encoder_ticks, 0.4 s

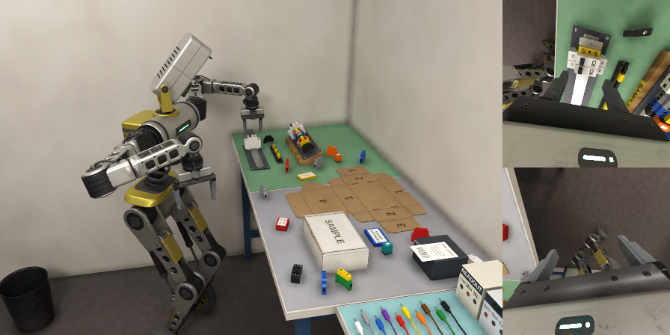R joints 108 79 -90 130 -76 101 -86, 311 -301 175, 0 0 -100, -67 -74 0, 110. L joints 81 121 -82 122 94 -88 -59, 206 501 110, 0 0 -100, 87 50 0, 64. Torso joints 398. Base. Camera 951 -1392 896, -34 83 -44, 93 36 -4
3271,2950,1022,3525,1179,3195,1073,110,2974,3422,1117,3435,3120,1045,1378,64,398,0,0,2048

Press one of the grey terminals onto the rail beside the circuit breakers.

3272,2950,1023,3526,1179,3195,1072,110,2969,3215,1283,3333,3157,890,1549,64,398,0,0,2048
